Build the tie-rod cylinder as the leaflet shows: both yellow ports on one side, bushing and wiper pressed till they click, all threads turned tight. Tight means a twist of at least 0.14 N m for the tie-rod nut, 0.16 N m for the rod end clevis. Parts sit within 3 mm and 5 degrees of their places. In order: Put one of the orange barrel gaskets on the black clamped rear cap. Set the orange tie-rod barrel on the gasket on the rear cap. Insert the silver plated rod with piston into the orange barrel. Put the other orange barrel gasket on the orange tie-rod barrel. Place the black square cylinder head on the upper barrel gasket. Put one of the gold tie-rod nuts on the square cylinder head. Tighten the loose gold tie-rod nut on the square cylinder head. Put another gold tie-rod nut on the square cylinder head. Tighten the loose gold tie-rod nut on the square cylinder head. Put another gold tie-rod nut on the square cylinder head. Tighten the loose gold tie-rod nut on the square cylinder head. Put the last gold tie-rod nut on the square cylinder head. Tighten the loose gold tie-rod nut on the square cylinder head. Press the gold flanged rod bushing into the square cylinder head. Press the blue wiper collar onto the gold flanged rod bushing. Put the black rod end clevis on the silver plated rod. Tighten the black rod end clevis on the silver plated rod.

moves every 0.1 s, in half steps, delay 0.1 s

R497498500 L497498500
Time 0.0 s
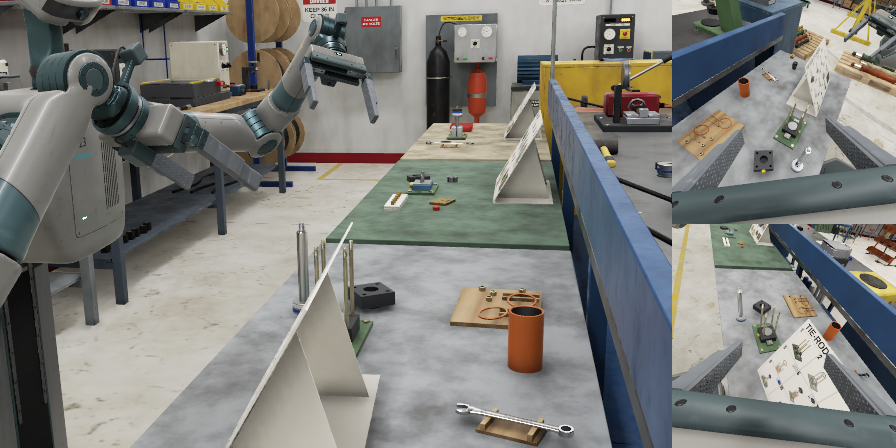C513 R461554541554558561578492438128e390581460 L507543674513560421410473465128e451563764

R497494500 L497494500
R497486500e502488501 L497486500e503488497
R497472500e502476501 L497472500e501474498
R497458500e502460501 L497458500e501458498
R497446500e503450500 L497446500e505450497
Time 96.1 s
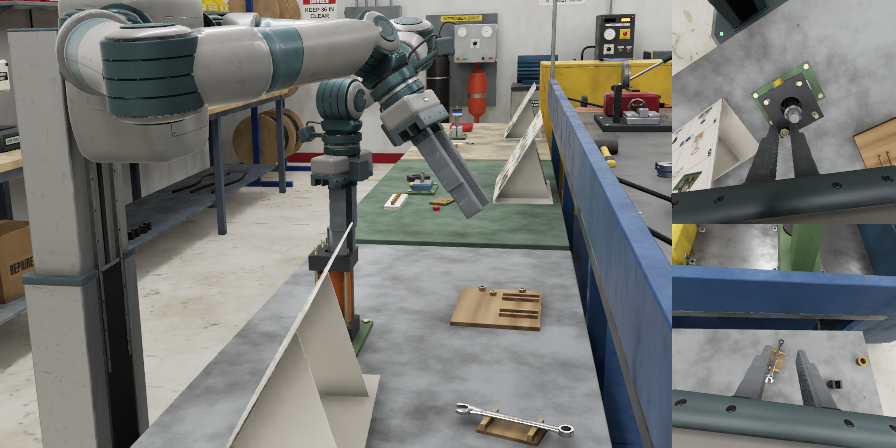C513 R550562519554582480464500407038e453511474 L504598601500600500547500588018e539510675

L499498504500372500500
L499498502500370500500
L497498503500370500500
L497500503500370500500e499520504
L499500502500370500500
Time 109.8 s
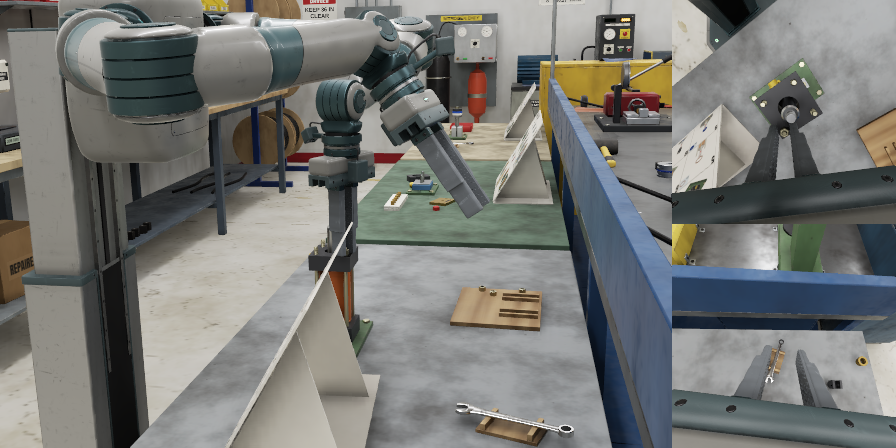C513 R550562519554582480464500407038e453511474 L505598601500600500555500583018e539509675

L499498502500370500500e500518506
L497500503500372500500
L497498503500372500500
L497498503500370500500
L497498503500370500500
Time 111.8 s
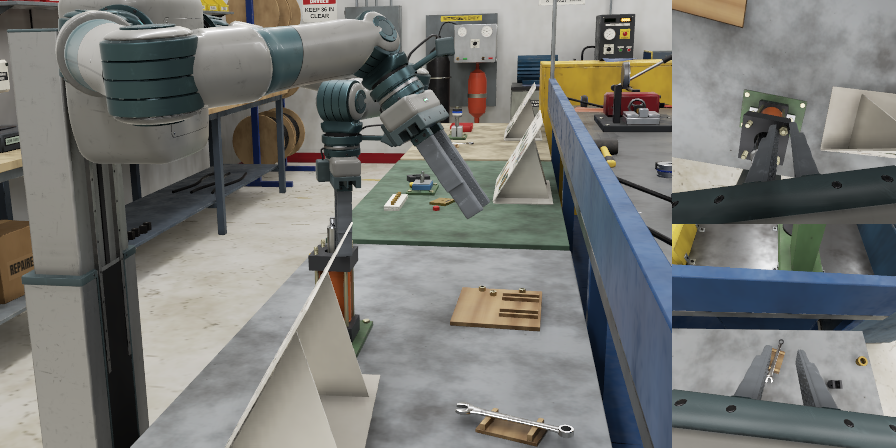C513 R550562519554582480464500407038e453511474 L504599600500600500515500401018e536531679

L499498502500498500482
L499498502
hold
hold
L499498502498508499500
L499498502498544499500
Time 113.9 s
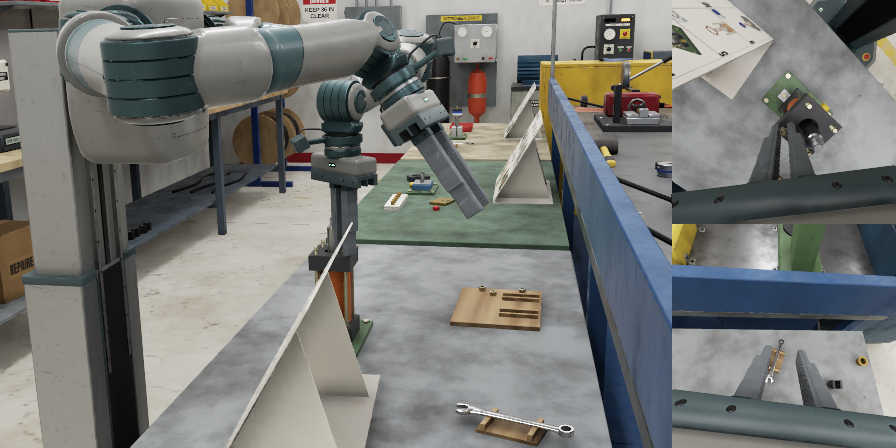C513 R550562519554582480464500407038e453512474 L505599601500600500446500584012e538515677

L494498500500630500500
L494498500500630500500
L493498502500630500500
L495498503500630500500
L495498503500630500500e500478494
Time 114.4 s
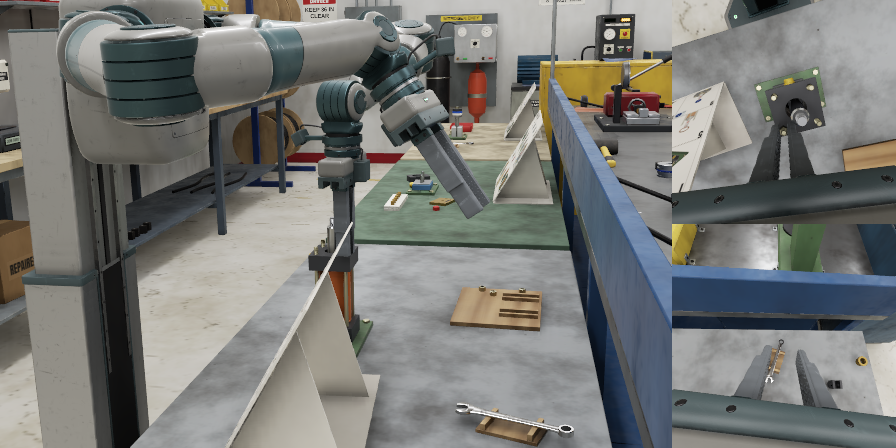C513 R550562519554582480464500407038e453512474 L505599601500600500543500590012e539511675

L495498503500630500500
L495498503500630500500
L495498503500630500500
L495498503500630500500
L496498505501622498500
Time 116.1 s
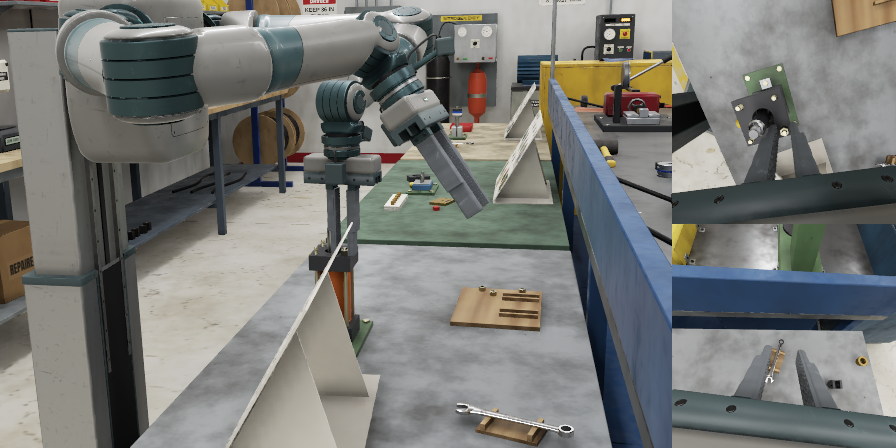C513 R550562519554582480464500407038e453511474 L505599600500600500594500465019e538504674

L497498503
hold
hold
hold
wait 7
L497470503
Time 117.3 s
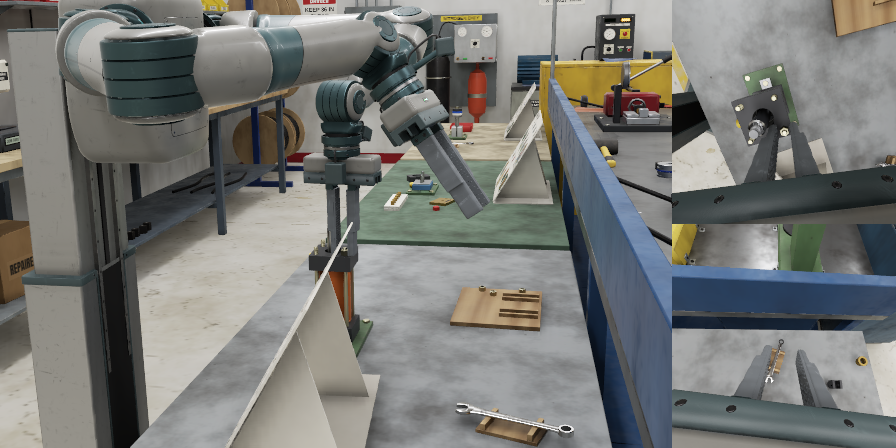C513 R550562519554582480464500407038e453511474 L505599601500600500594500465019e538504674

L497442503
L500414503
L499404504e495432509
L508410509500496500500
L520426520500486500500
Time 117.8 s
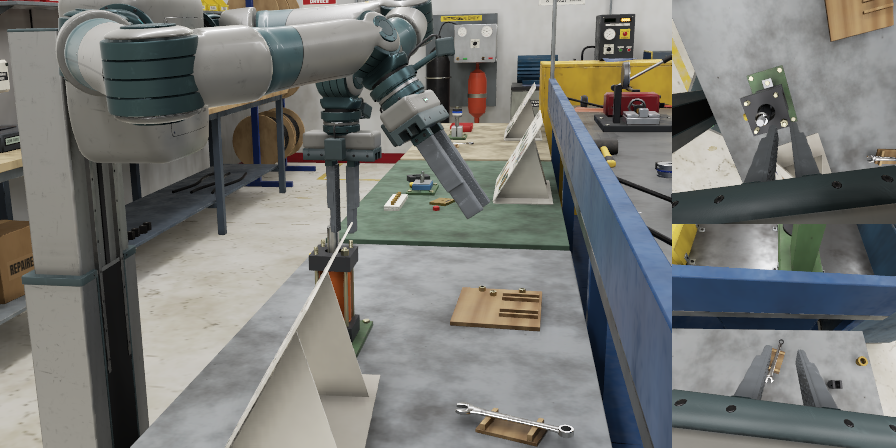C513 R550562519554582480464500407038e453511474 L505586601500600500594500465019e538496675

L545454539502460501500
L568478556502432501500
L577498564500406500500e503500585
L576510562500392500500e502504578
L570518560500384500500e500508571
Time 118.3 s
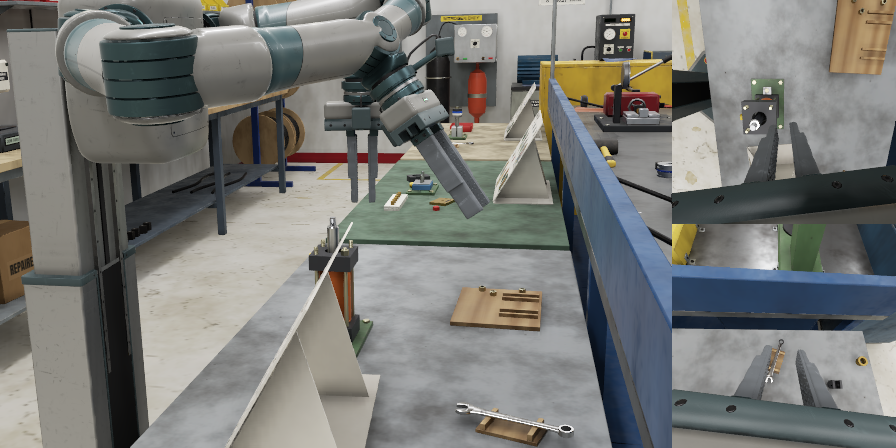C513 R550562519554582480464500407038e453511474 L516577609500600500600500501019e538489688

L569522557500380500500e498510564
L568526556500380500500e497516561
L568528556500380500503e496514557
L567530557500380500500
L566532555500380500500
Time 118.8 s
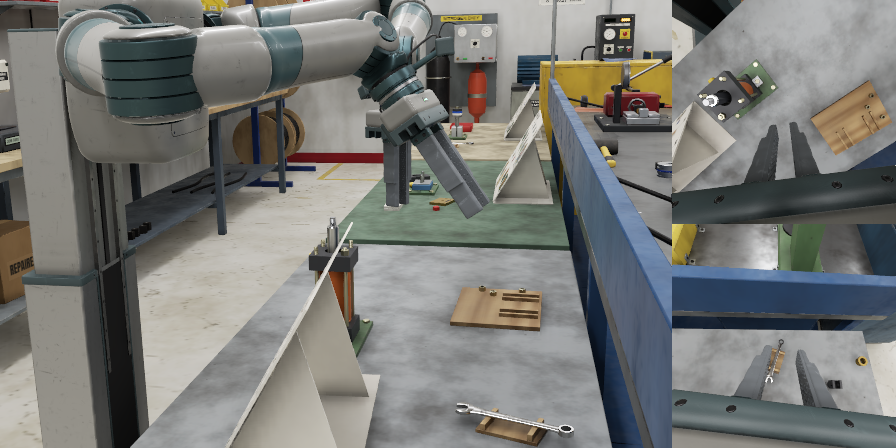C513 R550562519554582480464500407038e453511474 L532582621499600500559501580022e538491703

L566534555500380500500
L565536553501380498500
L565536553501380498500e494522537
L562538554500380500503e495520527
L562540554500380500500
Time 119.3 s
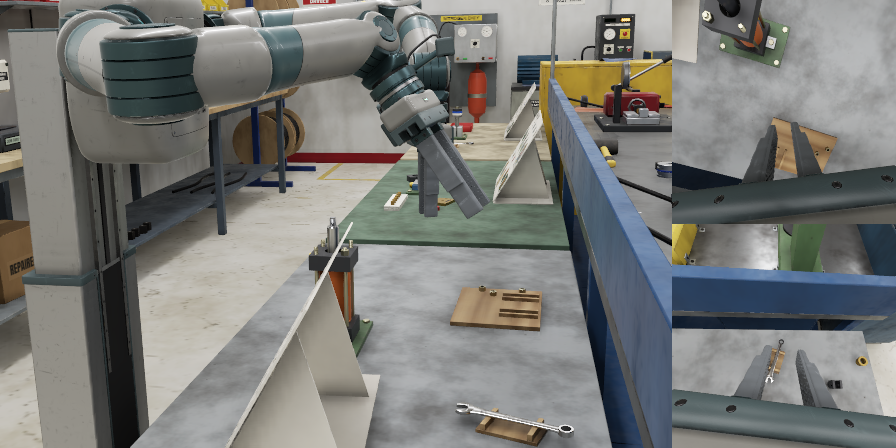C513 R550562519554582480464500407038e453511474 L547590633500600500470500595022e536496714

L563540552500380500500
L563542552501380498500
L562544551501380498500
L559546551501380498500e498530511
L560546549498380499500e498530511
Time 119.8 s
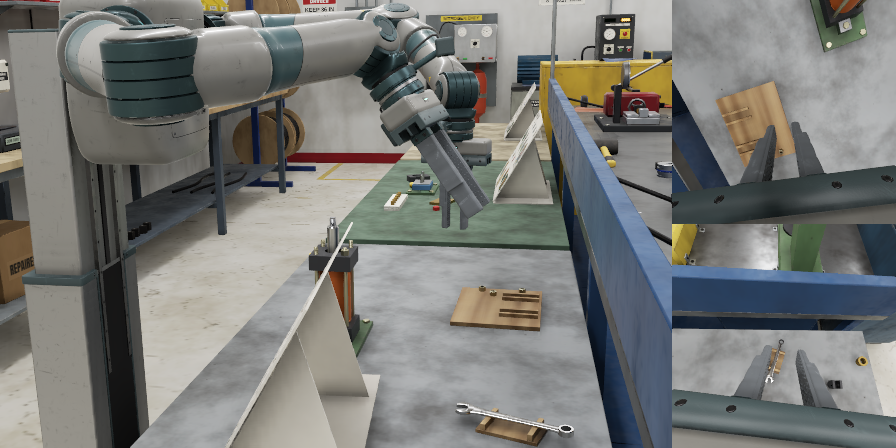C513 R550562519554582480464500407038e453512474 L561600645499600500405499532025e535502720

L559550548498380499500e498530509
Re503502503 L556554548501382498500e500538503
L557560547501386498500e500546497
L557566547501394498500e500550494
Re504500501 L548572542501418498500e500550487
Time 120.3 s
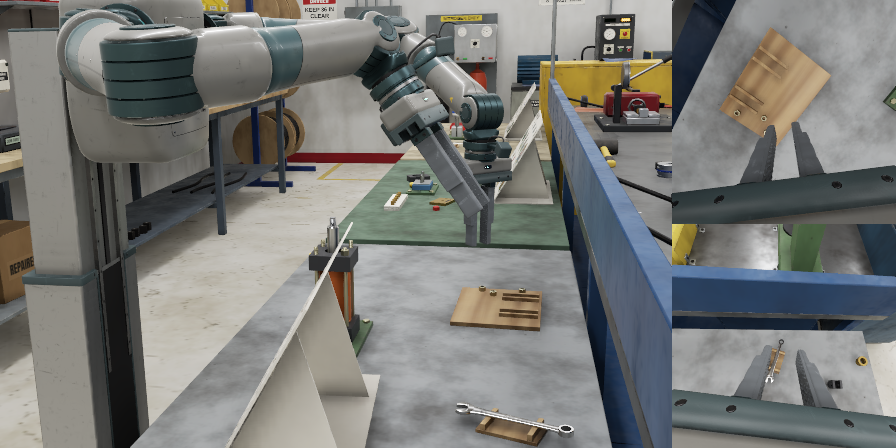C513 R550562519554582480464500407038e452512474 L575611655499600500417499444025e535509722

L536570531500446497500
L521560518500472497500
L508550509
L500528503
L499514502
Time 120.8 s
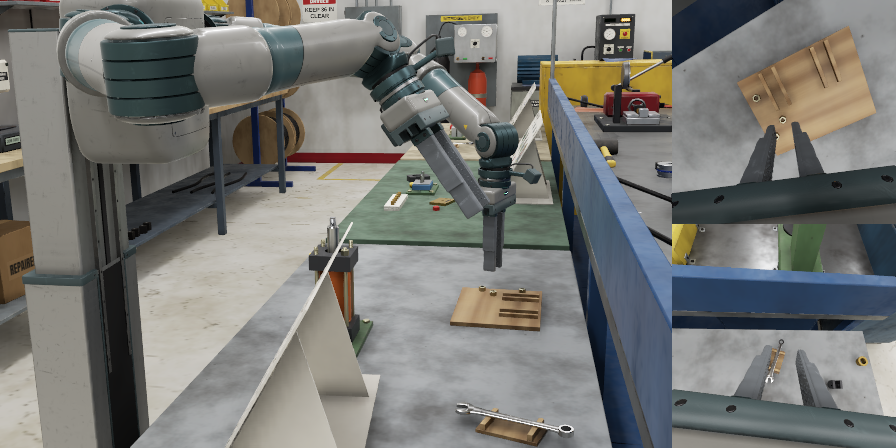C513 R550562519554582480464500407038e452511474 L583626661499600500447499415025e534519720

hold
hold
hold
L497518500
L499538502
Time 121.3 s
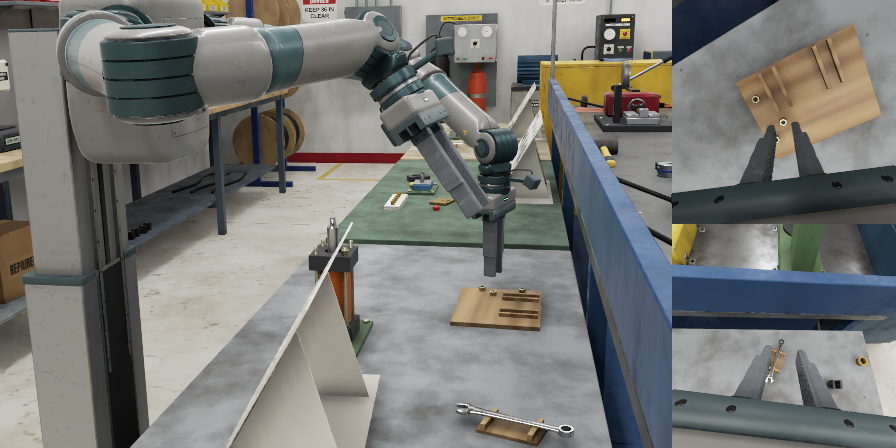C513 R550562519554582480464500407038e452511474 L583629661500600500447500415025e534520719

L499550502
L502546501
L499536502
L497526503
L497514500
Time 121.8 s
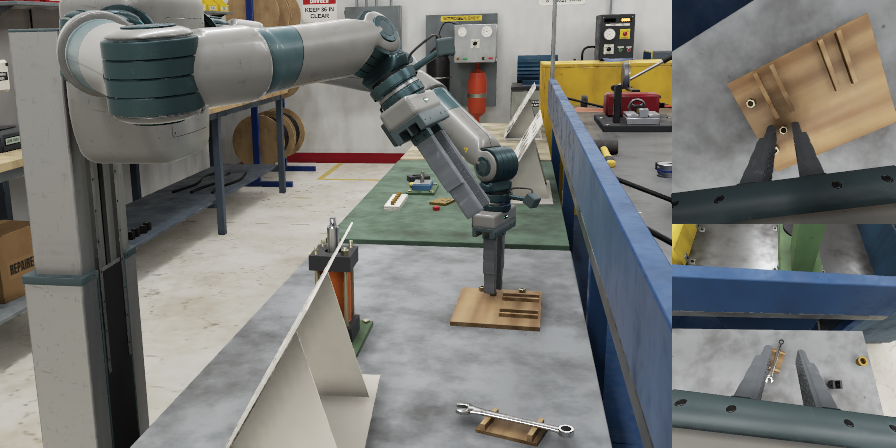C513 R550562519554582480464500407038e453511474 L583638661500600500447500415025e534526717

hold
hold
L499498502500500500475
hold
hold
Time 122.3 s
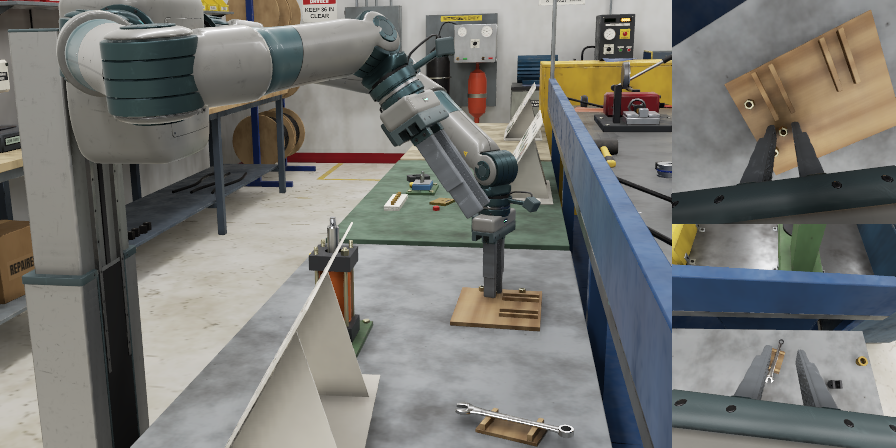C513 R550562519554582480464500407038e452511474 L583640661500600500447500415013e534528716

hold
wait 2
L497470500
L493442499
L477416490500494500500
L455406482500488500500e504436520
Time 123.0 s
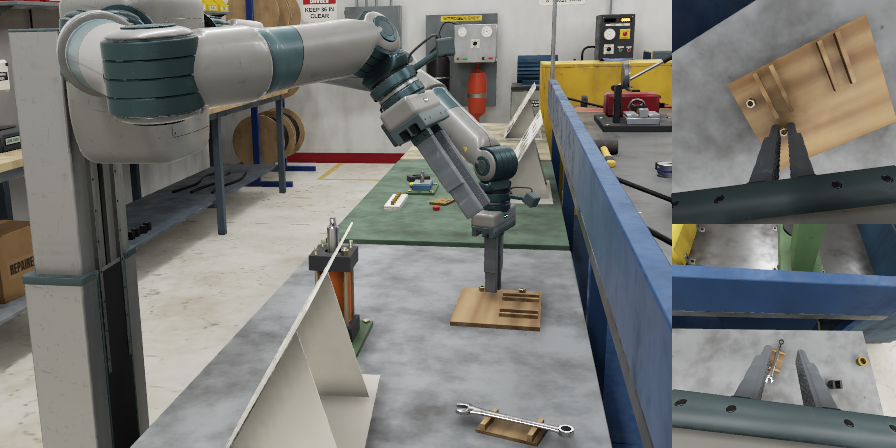C513 R550562519554582480464500407038e452511474 L583636661500600500447500415012e534525717

L435404471500478500500
L422406465500470503500
L412414461500462503500
L407418457500458503500
L404424455500458503500
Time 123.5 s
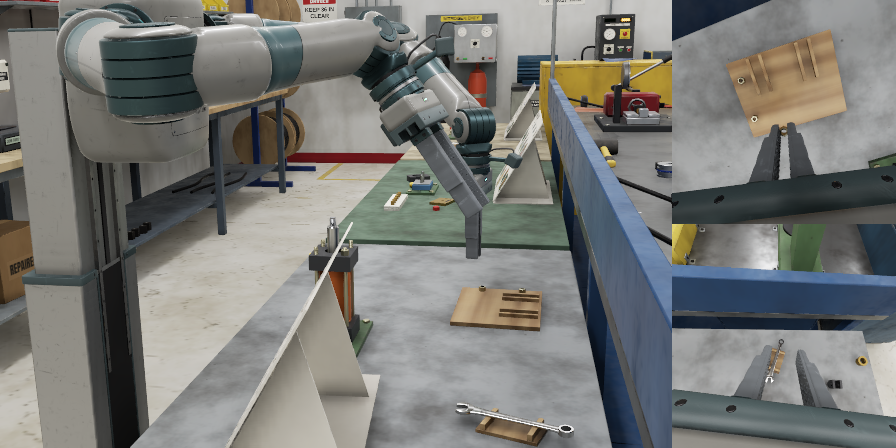C513 R550562519554582480464500407038e452511474 L569615654501600500463500407012e534510723

L403426453500458503500
L400430454500458503500e504456483
L399432452500458503500e506454471
L397434451500458503500
L397436451500458503500
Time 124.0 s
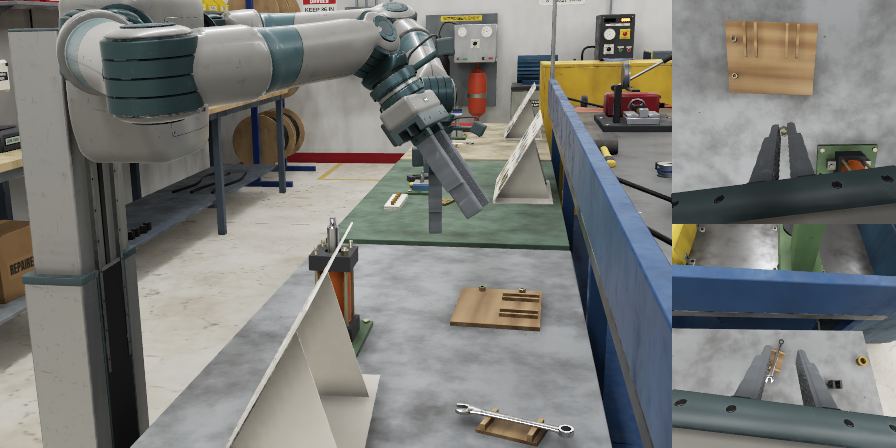C513 R550562519554582480464500407038e453511474 L548599644500600500495500400012e534499722

L397438451502458501500
L396442450502460501500
L394444448500460500500
L391448449499458502500e508466433
L391452449499458502500e506464423
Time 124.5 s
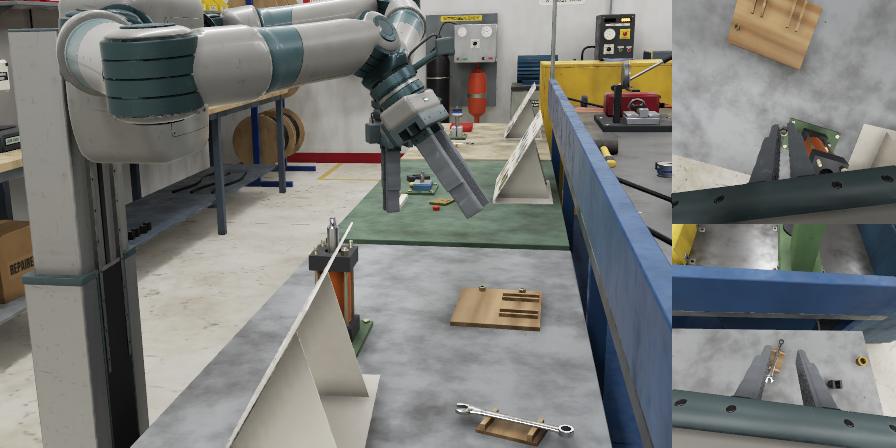C513 R550562519554582480464500407038e453511474 L525586632500600500526500404012e536491712

L390460450500460503500e505470415
L394470451500466503500e503478410
L403484456499474502500e500488411
L422506465499482502500
L440526475499490502500
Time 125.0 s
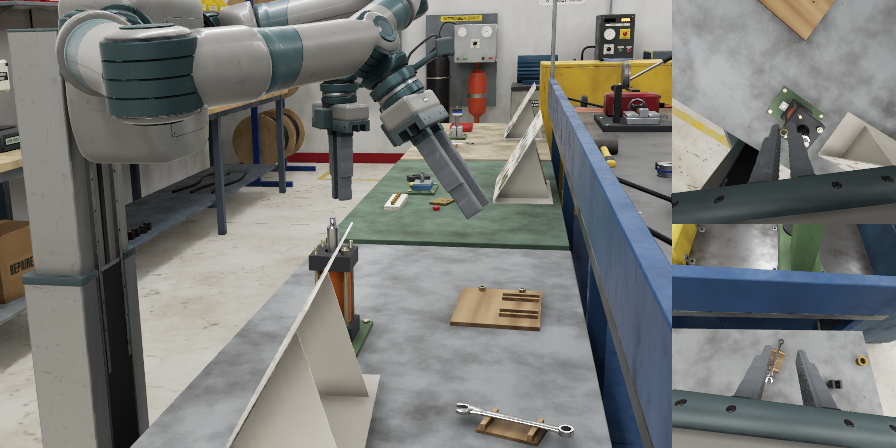C513 R550562519554582480464500407038e453511474 L502578620500600500552500415012e537484693

L465548486
L483560496
L494558500
L499548502
L499528502
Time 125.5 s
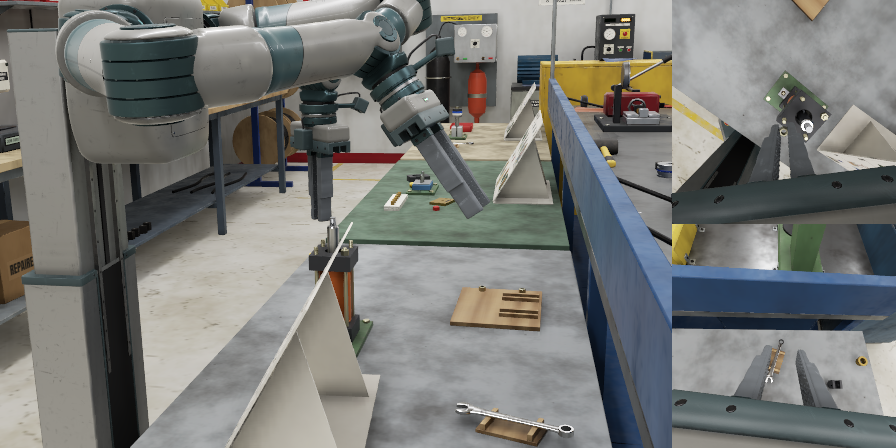C513 R550562519554582480464500407038e453511474 L494588616499600500556500417012e538492683

hold
L497502503
hold
hold
L500510503500494500500e500504497
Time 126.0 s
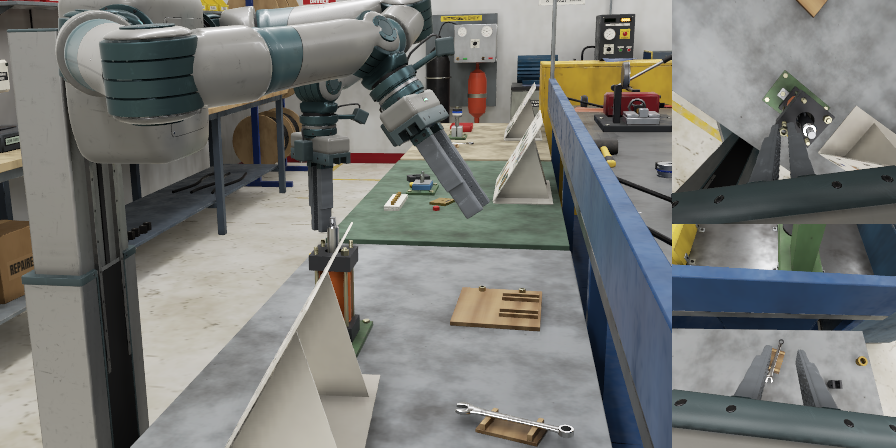C513 R550562519554582480464500407038e453511474 L494591616500600500556500417012e539495683

L500520503501490498500
L500524503
L499520502
L499516502
L497514503
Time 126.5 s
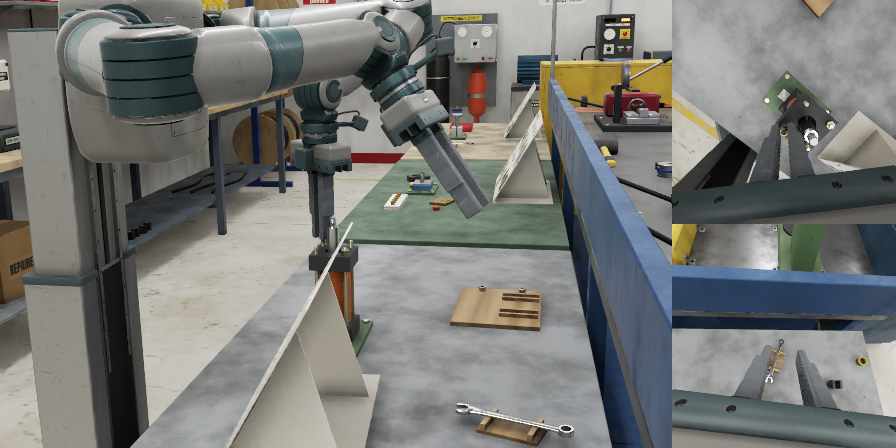C513 R550562519554582480464500407038e453511474 L495595616500600500560500420012e539497682

L497510503
hold
hold
L497502503500546500500
L497502503500592500500e498482493
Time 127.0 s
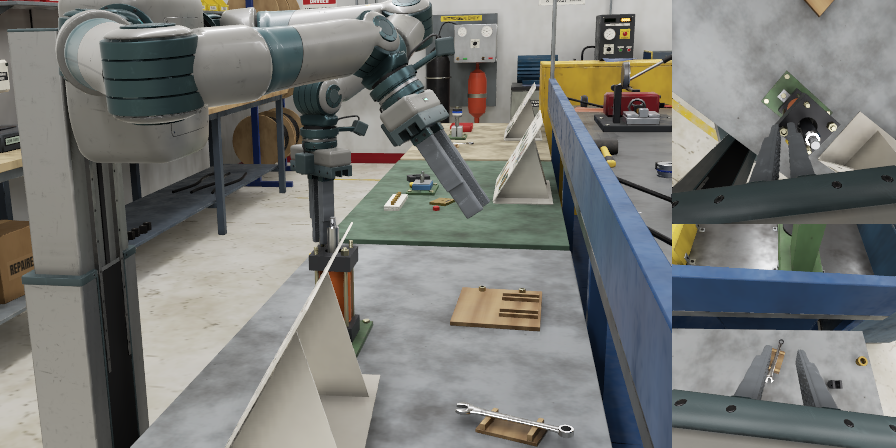C513 R550562519554582480464500407038e453511474 L495597616500600500560500420012e539499681

L497502503500624500500
L497502503500632500500e496472489
L497502503500636500500
L497502503500636500500e496472489
L497502503500636500500
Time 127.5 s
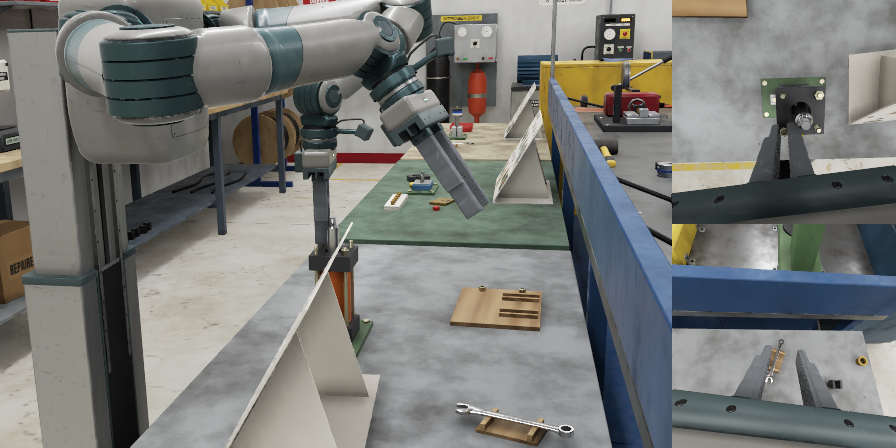C513 R550562519554582480464500407038e453512474 L495597616500600500479500402012e538494679

L499502502500636500500e496474489
L499502502500636500500
L499502502500636500500e495474488
L497502503500636500500
L497502503500636500500e493474486
